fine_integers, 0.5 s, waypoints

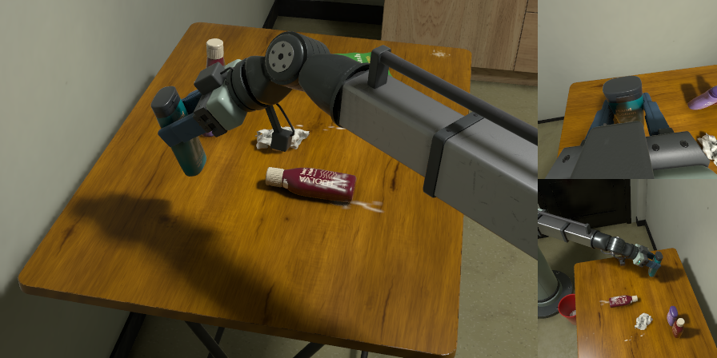R 941 206 904, 65 48 -59, 66 -74 13, 50. Camera 64 638 1520, 67 -45 -59, -56 -83 0
94129,20606,90378,-24215,-10159,-13019,4994

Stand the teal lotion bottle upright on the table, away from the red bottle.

94666,27002,86752,-22559,-6908,-15565,4603
